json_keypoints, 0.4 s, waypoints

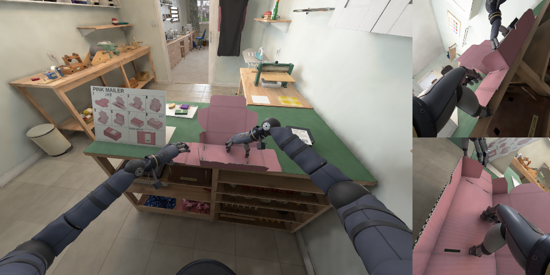R 611 -139 16, 2 1 -100, 36 93 1, 78, tips 15 -2 124, 20 91 125, 4 91 125, -13 93 122, -27 93 108. L 568 139 22, 52 -31 -79, -50 64 -58, 76, tips 15 -1 124, 21 -92 126, 4 -92 125, -13 -92 122, -28 -94 108. Base. Head 2 42. Camera 129 4 549, 75 2 -67, 3 -100 0
{"right": {"points": [608.5, -139.5, 136.2, 592.8, -184.7, 15.6, 628.3, -92.9, 16.7], "thumb": [14.7, -2.4, 124.0], "index": [20.4, 91.3, 125.2], "middle": [3.7, 90.8, 124.5], "ring": [-12.7, 93.0, 121.7], "little": [-27.4, 92.6, 108.0]}, "left": {"points": [506.0, 177.1, 117.6, 544.4, 170.1, -5.6, 592.5, 108.7, 50.2], "thumb": [14.6, -1.1, 124.3], "index": [21.1, -92.0, 125.8], "middle": [3.8, -91.9, 125.4], "ring": [-12.6, -92.5, 121.7], "little": [-27.7, -93.7, 107.6]}, "base": [0.0, 0.0, 0.000], "head": [0.034, 0.733]}

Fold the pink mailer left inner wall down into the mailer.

{"right": {"points": [609.0, -142.3, 116.4, 591.5, -185.7, -3.8, 626.2, -97.7, -3.4], "thumb": [14.8, 3.6, 124.8], "index": [21.2, 91.5, 125.7], "middle": [4.2, 90.5, 125.5], "ring": [-12.7, 93.2, 121.7], "little": [-27.6, 94.0, 107.2]}, "left": {"points": [522.3, 173.1, 138.1, 559.8, 166.1, 14.6, 607.4, 103.7, 69.9], "index": [21.0, -91.5, 125.8], "middle": [3.8, -92.1, 125.4], "ring": [-12.5, -92.0, 121.7], "little": [-27.3, -93.7, 107.0]}, "base": [0.0, 0.0, 0.001], "head": [0.032, 0.733]}
